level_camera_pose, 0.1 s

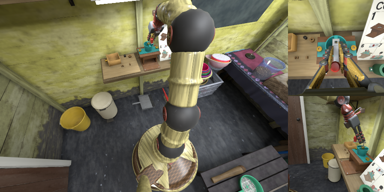R 51 469 836, -18 81 55, 96 1 29, 15. Base. Camera 1485, 0 84 54, 100 0 0
R513617459482581555596501529015 B500500500

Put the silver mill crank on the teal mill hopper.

R513618459482581556595500530000
